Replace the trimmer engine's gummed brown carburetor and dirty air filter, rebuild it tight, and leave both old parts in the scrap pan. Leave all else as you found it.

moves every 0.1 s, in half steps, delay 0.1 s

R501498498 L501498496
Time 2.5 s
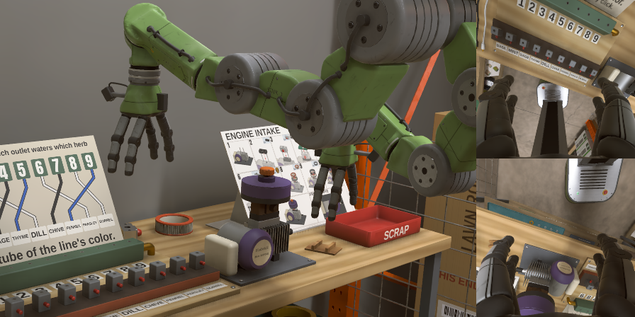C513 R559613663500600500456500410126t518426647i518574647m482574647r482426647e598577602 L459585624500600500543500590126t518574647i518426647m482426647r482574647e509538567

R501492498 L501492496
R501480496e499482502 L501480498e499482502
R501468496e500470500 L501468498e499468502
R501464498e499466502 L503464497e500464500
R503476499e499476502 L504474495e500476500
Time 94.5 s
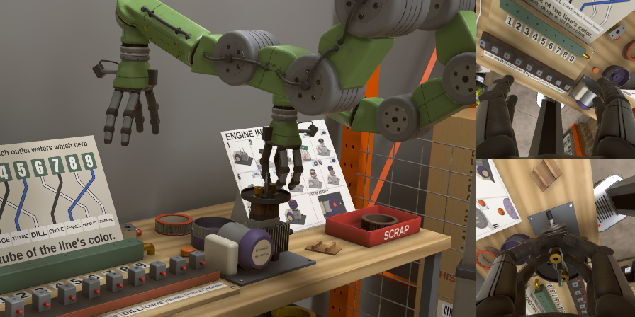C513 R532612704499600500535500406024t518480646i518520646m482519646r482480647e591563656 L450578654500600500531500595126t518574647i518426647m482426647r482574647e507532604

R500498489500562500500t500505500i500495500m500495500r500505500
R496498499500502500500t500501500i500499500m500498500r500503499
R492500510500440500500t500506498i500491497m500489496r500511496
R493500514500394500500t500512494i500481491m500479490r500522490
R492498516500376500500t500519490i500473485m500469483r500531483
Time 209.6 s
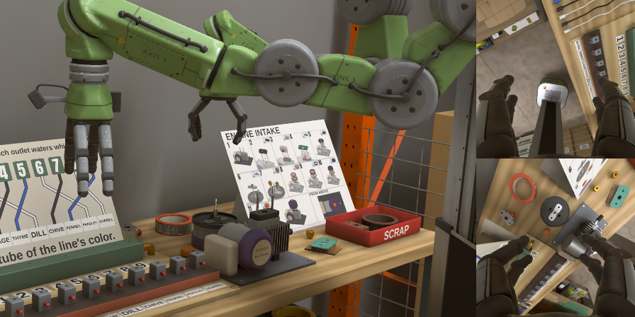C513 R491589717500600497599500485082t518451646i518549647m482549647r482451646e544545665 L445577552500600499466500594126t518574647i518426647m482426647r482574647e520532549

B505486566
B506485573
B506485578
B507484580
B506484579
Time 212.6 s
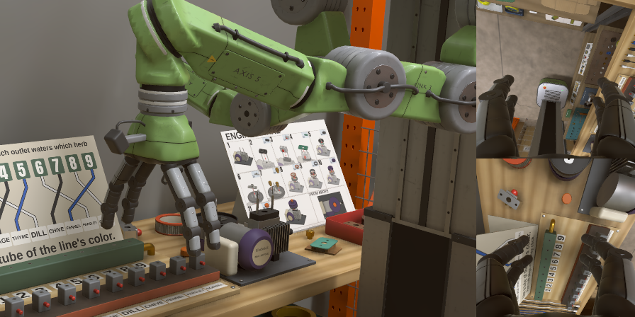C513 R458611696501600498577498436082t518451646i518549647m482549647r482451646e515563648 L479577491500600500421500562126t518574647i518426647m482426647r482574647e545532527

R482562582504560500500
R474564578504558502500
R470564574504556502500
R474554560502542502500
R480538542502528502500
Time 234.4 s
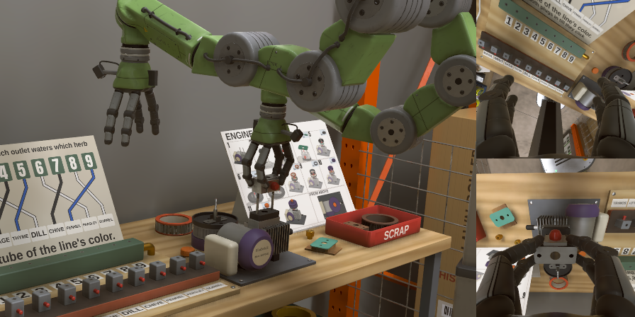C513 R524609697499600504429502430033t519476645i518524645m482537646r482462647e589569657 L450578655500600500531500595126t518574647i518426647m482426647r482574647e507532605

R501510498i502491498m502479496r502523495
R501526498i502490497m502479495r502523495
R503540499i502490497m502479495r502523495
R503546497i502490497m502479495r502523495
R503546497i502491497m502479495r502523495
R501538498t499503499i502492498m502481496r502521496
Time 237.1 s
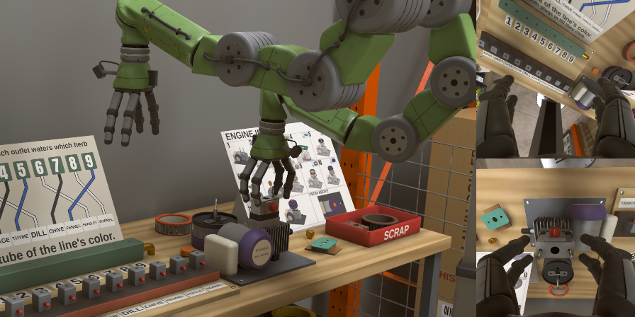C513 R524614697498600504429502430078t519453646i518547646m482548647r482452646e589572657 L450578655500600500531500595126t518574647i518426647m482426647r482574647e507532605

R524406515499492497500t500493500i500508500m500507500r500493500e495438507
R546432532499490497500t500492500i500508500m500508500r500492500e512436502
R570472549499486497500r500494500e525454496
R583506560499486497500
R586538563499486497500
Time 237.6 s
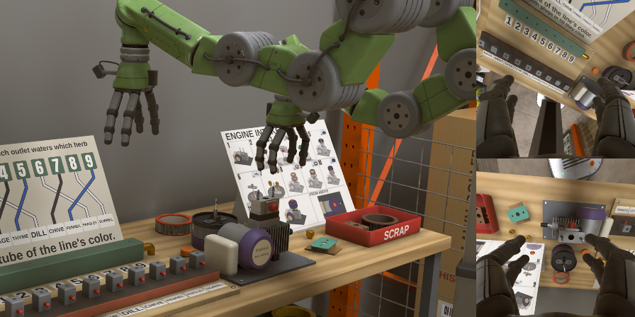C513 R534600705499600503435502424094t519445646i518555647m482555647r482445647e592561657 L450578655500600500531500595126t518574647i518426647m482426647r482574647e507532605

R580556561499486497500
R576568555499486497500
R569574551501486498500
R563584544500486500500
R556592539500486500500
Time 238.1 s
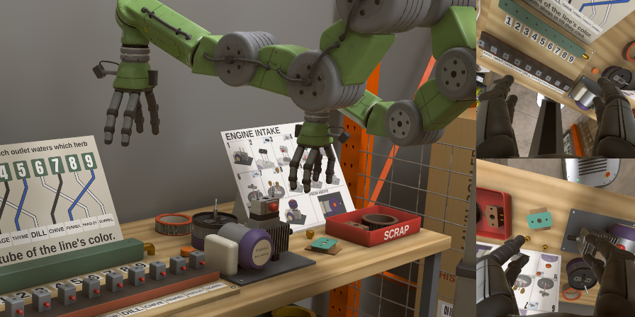C513 R555619721500600500447500416095t519445646i518555647m482555647r482445647e597567656 L450578655500600500531500595126t518574647i518426647m482426647r482574647e507532605

R550598533501486498500
R539602527503486499500
R525592518503488499500
R514574509502492501500
R508546503502496501500
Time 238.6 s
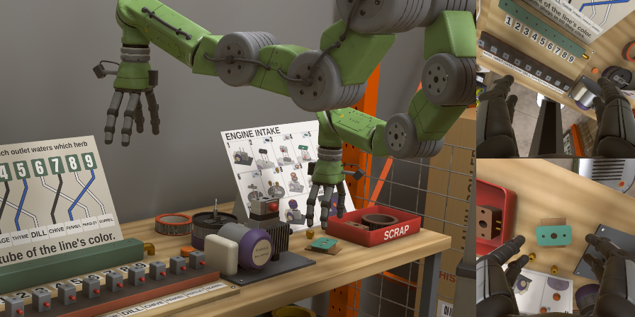C513 R563641727500600500456500410095t519445646i518555646m482555647r482445647e597572658 L450578655500600500531500595126t518574647i518426647m482426647r482574647e507532605

R503522499
R501506498
hold
hold
hold
hold
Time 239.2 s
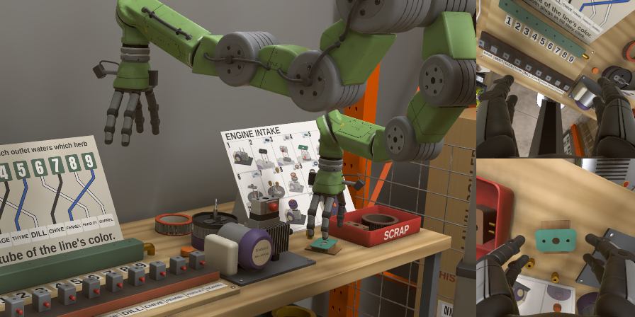C513 R564645728500600500456500410095t519445646i518555646m482555647r482445647e597574658 L450578655500600500531500595126t518574647i518426647m482426647r482574647e507532605

hold
hold
R501498496
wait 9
R501520498
R499542497
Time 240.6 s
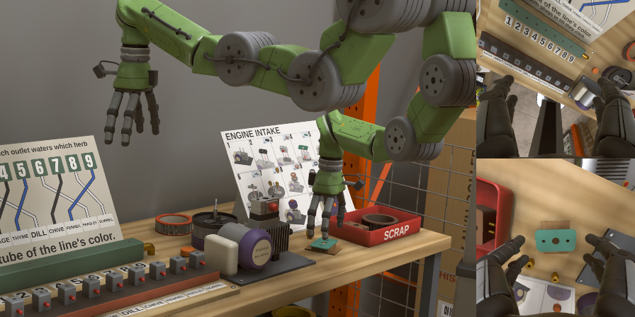C513 R564647728500600500456500410095t519445646i518555646m482555647r482445647e597574658 L450578655500600500531500595126t518574647i518426647m482426647r482574647e507532605

R499544497
R501532498
R501516498
R501506496
R501500498
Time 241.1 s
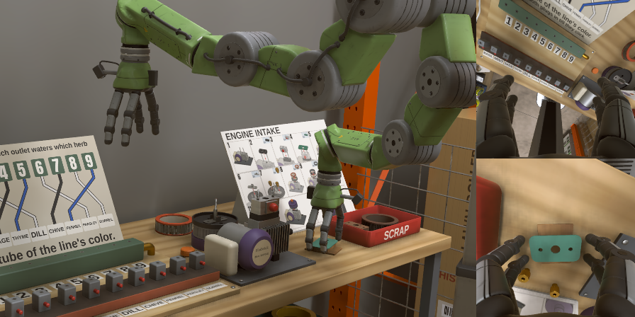C513 R563654728500600500456500410095t519445646i518555646m482555647r482445647e596576659 L450578655500600500531500595126t518574647i518426647m482426647r482574647e507532605

hold
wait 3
Rt500509500i500495500m500495500r500505500
hold
Ri500495500m500495500r500505500
Rt500501500i500495500m500495500r500505500
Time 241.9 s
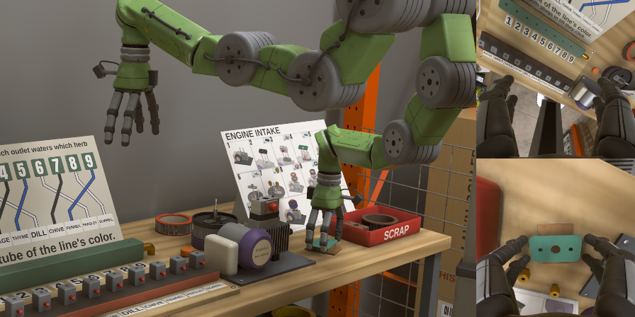C513 R563654728500600500456500410085t519451646i518552646m482552647r482448647e596576659 L450578655500600500531500595126t518574647i518426647m482426647r482574647e507532605

hold
Rt500496500i500499500m500499500r500501500
Rt500499500i500498500m500498500r500503500
Ri500497500m500497500
Rt500502500i500495500m500495500r500505500
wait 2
R501484498
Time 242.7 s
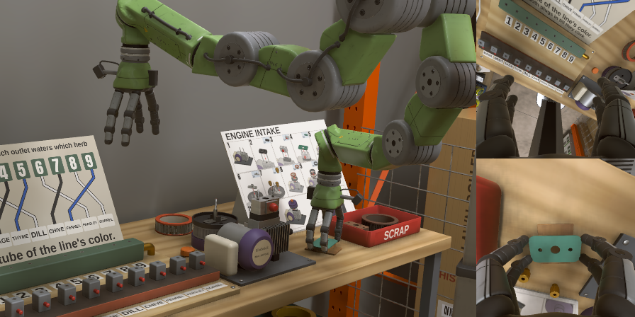C513 R563654728500600500456500410081t519451646i518547646m482547646r482452646e596576659 L450578655500600500531500595126t518574647i518426647m482426647r482574647e507532605

R501468498500502500500
R499440496500504500500
R498416495500506500500
R494398494500510500500
R489392490500512500500
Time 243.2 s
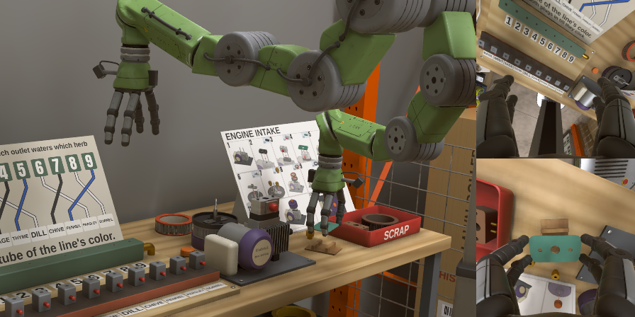C513 R563638727500600501452501412081t519451646i518547646m482547646r482452646e597573657 L450578655500600500531500595126t518574647i518426647m482426647r482574647e507532605

R482392485498514499500
R474396478498516499500
R460404469498516499500
R449414460498514499500
R435430451498514499500
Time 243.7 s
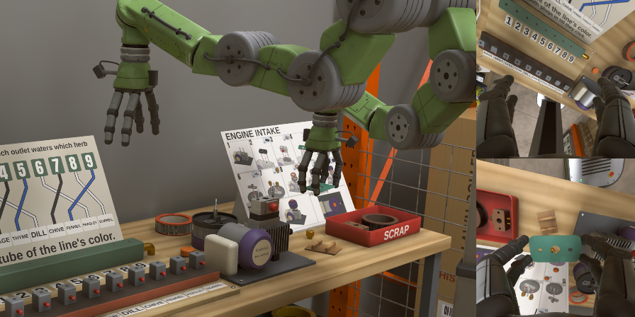C513 R555613721500600501441501419080t519451646i518547646m482547646r482452646e596566657 L450578655500600500531500595126t518574647i518426647m482426647r482574647e507532605

R425448443498514499500
R418470438498514499500
R413488434498514499500
R413504434497516501500
R417514436499514502500e470510506
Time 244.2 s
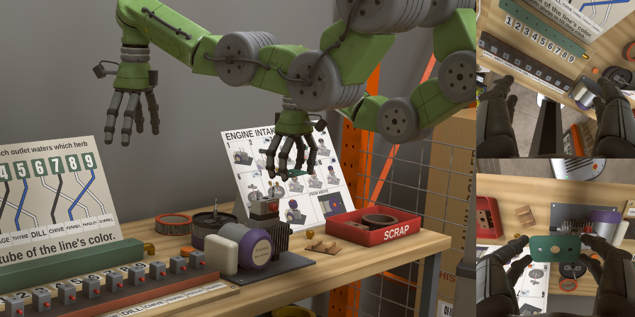C513 R536606708501600501433501426080t519451646i518547646m482547646r482452646e592564658 L450578655500600500531500595126t518574647i518426647m482426647r482574647e507532605

R434520448499510502500
R456524463499508502500
R478518479
R491508490
R499500497
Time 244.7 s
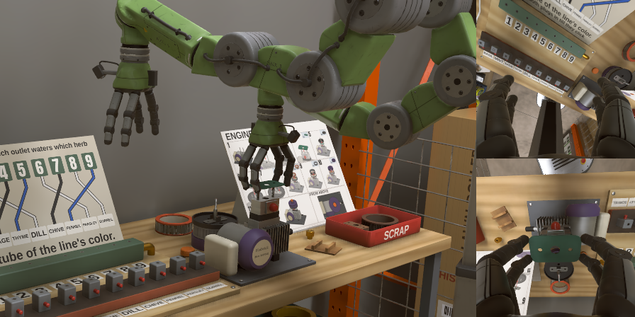C513 R523611698501600500427501432080t519451646i518547646m482547646r482452646e587567659 L450578655500600500531500595126t518574647i518426647m482426647r482574647e507532605

hold
hold
hold
hold
R501506496500498500500
R501514496500496500500
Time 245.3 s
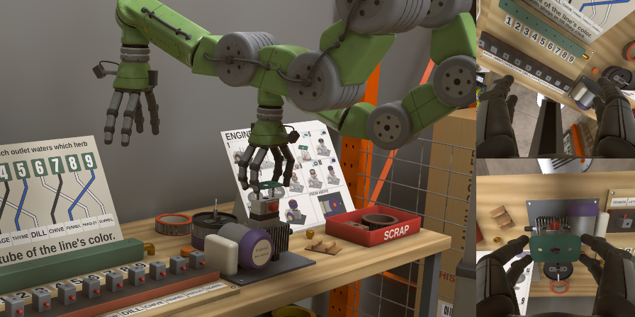C513 R523611698500600500427500431080t519451646i518547646m482547646r482452646e587567659 L450578655500600500531500595126t518574647i518426647m482426647r482574647e507532605

R501518496
R501518498
R503518499
R503518499
R503516499
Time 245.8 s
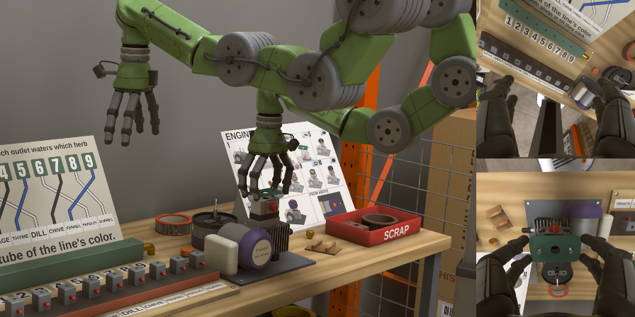C513 R523616698500600500428500430080t519451646i518547646m482547646r482452646e587569659 L450578655500600500531500595126t518574647i518426647m482426647r482574647e507532605

R501514496i500497500m500498500r500504500
R501508498i500499500m500499500r500501500
Rt500499500i500501500m500501500r500499500
Rt500498500i500502500r500499500
Rt500497500i500502500m500502500r500498500
Rt500497500i500503500m500503500r500497500
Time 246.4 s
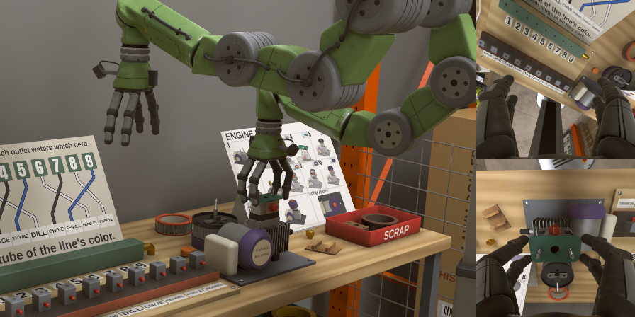C513 R523619698500600500428500430085t519449646i518549646m482549646r482450646e588571658 L450578655500600500531500595126t518574647i518426647m482426647r482574647e507532605

Rt500496500i500506500m500506500r500495500
hold
hold
Rr500499500
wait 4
R501478498
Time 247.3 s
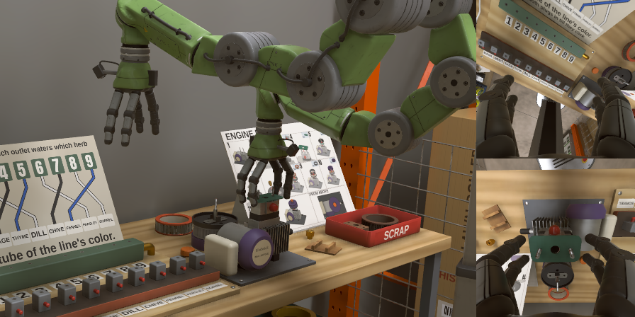C513 R523619698500600500428500430093t519445646i518554646m482554647r482445646e588571658 L450578655500600500531500595126t518574647i518426647m482426647r482574647e507532605

R497460503t500498500i500502500m500502500r500498500
R477462522t500492500i500508500m500508500r500492500
R456482544t500487500i500513500m500513500r500487500
R440504561t500488500i500512500m500512500r500488500
R431522568
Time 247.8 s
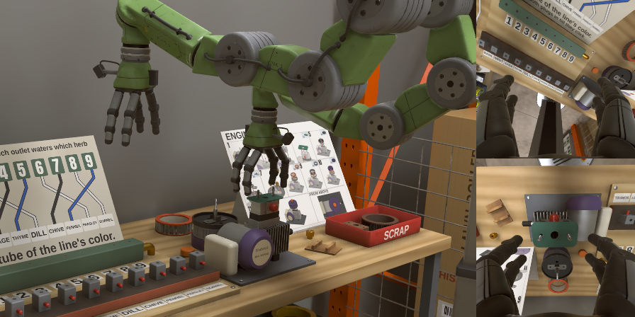C513 R517613704500600500428500430113t519435646i518564647m482564647r482436647e578567665 L451578655499600500531500595126t518574647i518426647m482426647r482574647e507532605

R429536572m500503500
R432544569
R439552563501502503500
R443558556
R460556541
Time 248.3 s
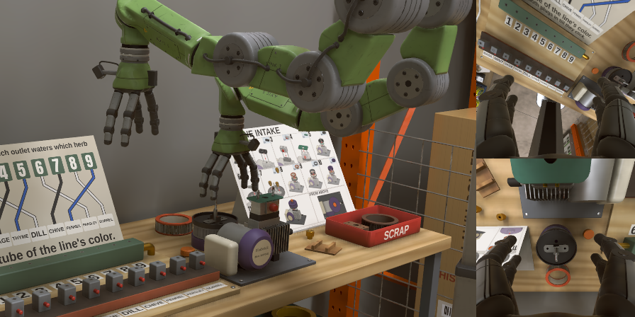C513 R499624722502600499428500431123t519431646i518569646m482569647r482431647e560563679 L450578655499600500531500595126t518574647i518426647m482426647r482574647e508532605

R474546525
R490528511503500503500
R497512503
hold
R501500496
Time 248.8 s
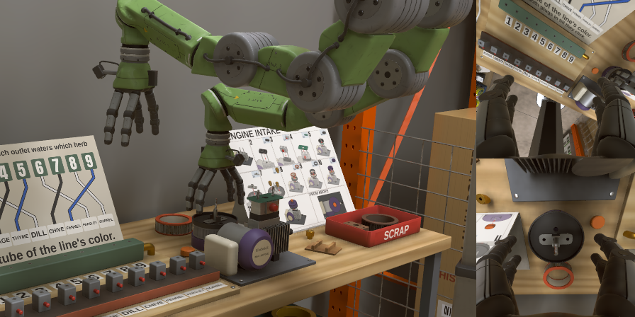C513 R494633727501600500428500431123t519431646i518569646m482569647r482431647e556562682 L450578655500600500531500595126t518574647i518426647m482426647r482574647e508532605

hold
hold
hold
R501520496
R502542494
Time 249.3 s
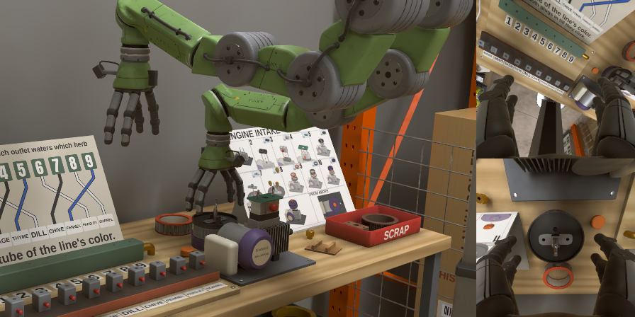C513 R494633727500600500428500431123t519431646i518569646m482569647r482431647e557562682 L450578655500600500531500595126t518574647i518426647m482426647r482574647e508532605

R502550494
R501540496
R501522498
hold
hold
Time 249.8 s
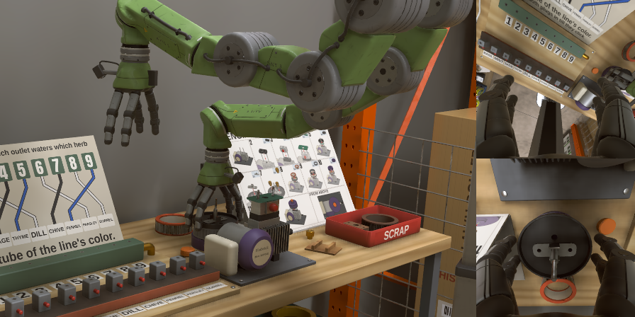C513 R494643727501600500428500431123t519431646i518569646m482569647r482431647e555563683 L450578655500600500531500595126t518574647i518426647m482426647r482574647e508532605

Rt499505500i500497500m500497500r500503500
Rt499511500i500491500m500492500r500509500
Rt500513500i500488500m500488500r500512500
Rt500508500i500489500m500489500r500511500
Rt500500502i500494502m500495502r500504502
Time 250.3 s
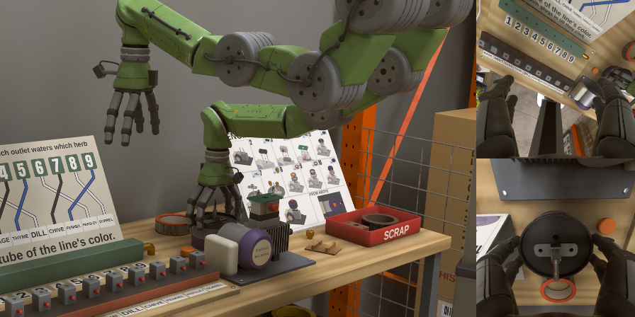C513 R494643727500600500428500431107t518439646i518562646m482562646r482439646e555563683 L450578655500600500531500595126t518574647i518426647m482426647r482574647e508532605

Rt500507503i500484503m500484503r500514503
Rt500516503i500473503m500474503r500526503
R503498497t500517502r500528502
hold
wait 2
R503482497
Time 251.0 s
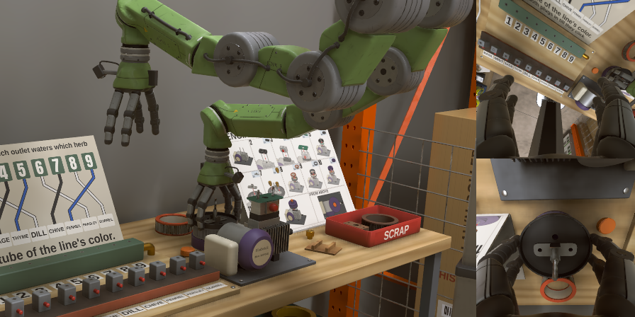C513 R494643727501600500428500431105t519439648i518560647m482560648r482440647e555563683 L450578655500600500531500595126t518574647i518426647m482426647r482574647e508532605

R503460497
R503428497
R508406490
R515392482
R525394473
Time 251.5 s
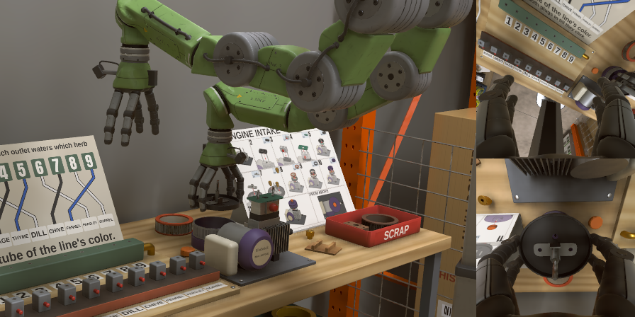C513 R495628726500600500428500431105t519439648i518560647m482560648r482440648e558563681 L450578655500600500531500595126t518574647i518426647m482426647r482574647e508532605

R538406459
R551420446e540490466
R564442434
R573462427
R578484420
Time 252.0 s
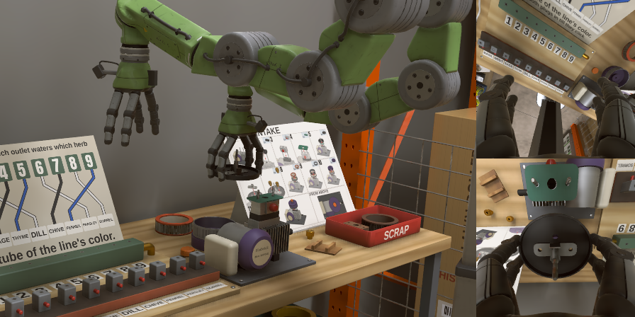C513 R509608712499600501428500431105t519439648i518560647m482560648r482440648e572563669 L450578655500600500531500595126t518574647i518426647m482426647r482574647e507532605

R575496423
R561510437
R544516456
R524514475
R510508489t499516501i501474501m501475501r501527501
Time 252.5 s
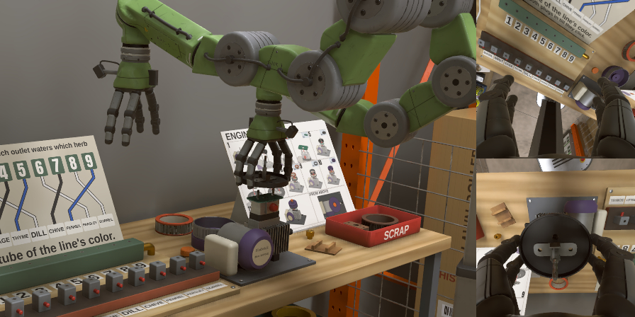C513 R522609699500600501428500431105t519439648i518560647m482560648r482440648e585566660 L450578655500600500531500595126t518574647i518426647m482426647r482574647e507532605

hold
hold
hold
hold
R501498496
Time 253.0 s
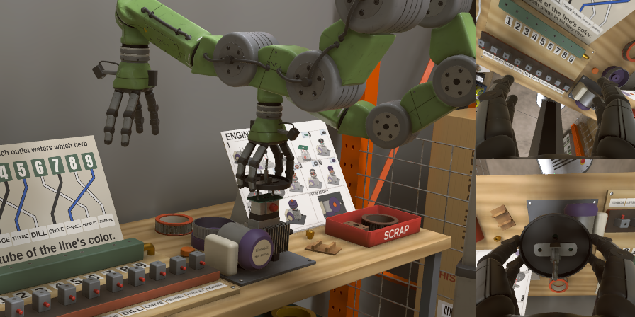C513 R523610698500600500428500431105t519439648i518560647m482560648r482440648e586567659 L450578655500600500531500595126t518574647i518426647m482426647r482574647e507532605

hold
hold
hold
R503506499500502500500i501474501m501475501r501527501
R504514499500504500500i501474501m501474501r501527501
R504516499i501474501m501474501r501527501
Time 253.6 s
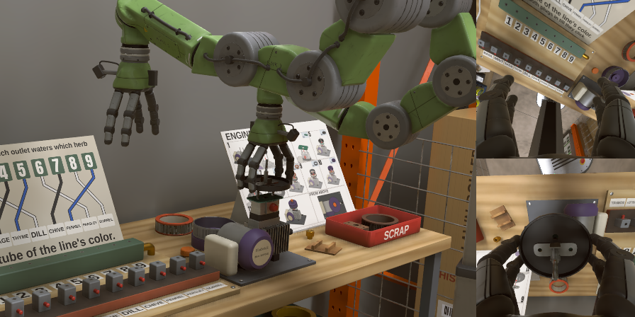C513 R523611698501600500427500431105t519439648i518560647m482560648r482440648e586567659 L450578655500600500531500595126t518574647i518426647m482426647r482574647e507532605

R503514499i501474501m501475501r501527501
Ri501474501m501475501r501527501
Ri501474502m501475502r501527502
R501498498i501474502m501475502r501527502
Ri501474501m501475501r501527501
